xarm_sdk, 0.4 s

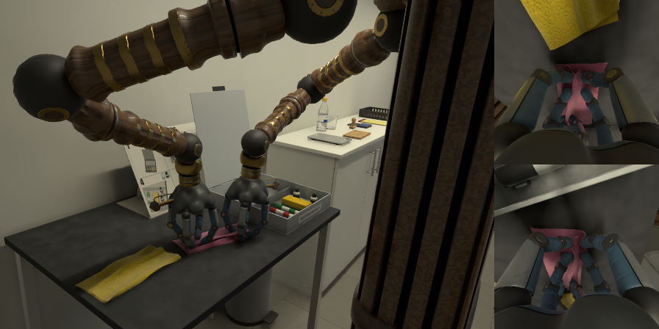R 401 -37 20, 3 10 -99, -48 87 7, 30, tips 0 -25 178, 24 0 178, 0 25 179, -25 0 179. L 473 98 21, -3 -9 -100, 88 47 -7, 32, tips 0 26 179, 25 1 178, 0 -26 179, -25 0 179. Base. Camera -205 799 560, 56 -77 -30, -80 -60 6
right.set_servo_cartesian([401.1, -37.4, 20.1, 176.0, 4.2, -151.5])
right.set_gripper_position(132)
right.move_thumb(0.0, -24.9, 177.8)
right.move_index(24.1, 0.2, 178.3)
right.move_middle(0.3, 25.0, 178.5)
right.move_ring(-25.1, -0.5, 178.8)
left.set_servo_cartesian([472.8, 98.2, 21.2, -176.0, 3.9, 118.7])
left.set_gripper_position(140)
left.move_thumb(0.0, 25.5, 178.7)
left.move_index(24.8, 0.7, 178.5)
left.move_middle(0.0, -26.2, 179.1)
left.move_ring(-25.5, 0.1, 178.9)
base.move(0.0, 0.0, 0.0)

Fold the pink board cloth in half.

right.set_servo_cartesian([407.5, -36.2, 21.0, 174.3, 5.4, -151.7])
right.set_gripper_position(233)
right.move_thumb(0.0, -40.8, 179.4)
right.move_index(41.5, -0.4, 178.7)
right.move_middle(0.1, 37.7, 178.8)
right.move_ring(-36.3, -0.5, 179.1)
left.set_servo_cartesian([471.3, 93.7, 21.1, -174.3, 5.9, 118.8])
left.set_gripper_position(245)
left.move_thumb(0.0, 44.9, 178.5)
left.move_index(47.4, 1.0, 179.3)
left.move_middle(0.0, -36.0, 178.9)
left.move_ring(-36.9, 0.0, 178.8)
